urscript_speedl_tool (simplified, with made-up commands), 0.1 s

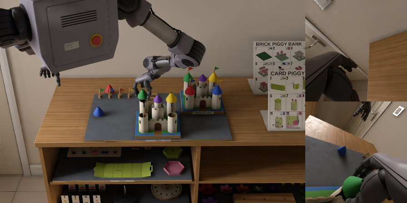R -60 1101 1881, 0 100 0, -85 0 52, 48, tips 15 15 124, 23 78 126, 5 78 125, -12 42 56, -28 39 52. L -520 1067 1990, 0 100 0, 51 0 -86, 96, tips 15 12 123, 26 -105 124, 5 -106 125, -16 -106 122, -40 -102 103. Base. Camera 1251, 0 52 86, 100 1 0

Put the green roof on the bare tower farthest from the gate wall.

right: speedl(in_tool([-0.001, -0.007, 0.010, 0.00, 0.00, 0.00]), a=5)
right: rq_move(168)
right: set_thumb([0.000, 0.000, 0.000])
right: set_index([0.000, 0.000, 0.000])
right: set_middle([0.000, 0.000, 0.000])
right: set_ring([-0.001, 0.001, 0.011])
right: set_little([0.000, 0.000, 0.000])
left: speedl(in_tool([0.000, 0.000, 0.000, 0.00, 0.00, 0.00]), a=5)
left: rq_move(0)
left: set_thumb([0.000, 0.000, 0.000])
left: set_index([0.000, 0.000, 0.000])
left: set_middle([0.000, 0.000, 0.000])
left: set_ring([0.000, 0.000, 0.000])
left: set_little([0.000, 0.000, 0.000])
set_base([0.000, 0.000, 0.00])
